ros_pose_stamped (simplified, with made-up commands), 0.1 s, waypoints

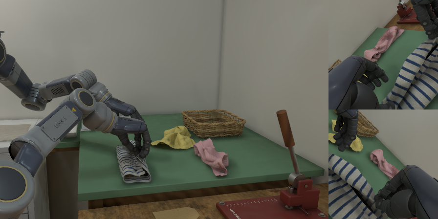R 521 -34 75, 32 12 -94, 88 33 34, 0, tips 15 42 125, 22 51 126, 3 47 125, -12 46 122, -28 49 109. L 519 127 75, 22 -8 -97, -90 36 -23, 38, tips 14 -20 124, 22 -73 126, 3 -73 125, -13 -72 122, -28 -74 109. Base. Camera 372 -865 385, 25 94 -21, 97 -26 2
right_pose: {position: {x: 0.5210, y: -0.0343, z: 0.0754}, orientation: {x: 0.561, y: 0.810, z: 0.142, w: 0.101}}
right_gripper: {position: 0.0000}
right_thumb: {thumb_x: 0.0148, thumb_y: 0.0419, thumb_z: 0.1246}
right_index: {index_x: 0.0217, index_y: 0.0506, index_z: 0.1258}
right_middle: {middle_x: 0.0029, middle_y: 0.0468, middle_z: 0.1252}
right_ring: {ring_x: -0.0121, ring_y: 0.0464, ring_z: 0.1216}
right_little: {little_x: -0.0277, little_y: 0.0487, little_z: 0.1091}
left_pose: {position: {x: 0.5194, y: 0.1270, z: 0.0752}, orientation: {x: -0.559, y: 0.821, z: -0.096, w: 0.067}}
left_gripper: {position: 0.0376}
left_thumb: {thumb_x: 0.0145, thumb_y: -0.0204, thumb_z: 0.1238}
left_index: {index_x: 0.0221, index_y: -0.0732, index_z: 0.1262}
left_middle: {middle_x: 0.0029, middle_y: -0.0728, middle_z: 0.1252}
left_ring: {ring_x: -0.0127, ring_y: -0.0716, ring_z: 0.1216}
left_little: {little_x: -0.0275, little_y: -0.0741, little_z: 0.1091}
base: {forward: 0.0000, left: 0.0000, turn_left: 0.000}

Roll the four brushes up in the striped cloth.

right_pose: {position: {x: 0.5209, y: -0.0343, z: 0.0754}, orientation: {x: 0.560, y: 0.811, z: 0.138, w: 0.099}}
right_thumb: {thumb_x: 0.0203, thumb_y: 0.0802, thumb_z: 0.1025}
right_index: {index_x: 0.0179, index_y: 0.0271, index_z: 0.1142}
right_middle: {middle_x: 0.0056, middle_y: 0.0363, middle_z: 0.1195}
right_little: {little_x: -0.0280, little_y: 0.0488, little_z: 0.1091}
left_pose: {position: {x: 0.5175, y: 0.1257, z: 0.0746}, orientation: {x: -0.561, y: 0.825, z: -0.060, w: 0.042}}
left_gripper: {position: 0.0359}
left_thumb: {thumb_x: 0.0145, thumb_y: -0.0212, thumb_z: 0.1247}
left_index: {index_x: 0.0206, index_y: -0.0721, index_z: 0.1258}
left_middle: {middle_x: 0.0042, middle_y: -0.0719, middle_z: 0.1254}
left_ring: {ring_x: -0.0127, ring_y: -0.0725, ring_z: 0.1214}
left_little: {little_x: -0.0273, little_y: -0.0746, little_z: 0.1090}
base: {forward: 0.0003, left: 0.0000, turn_left: 0.000}
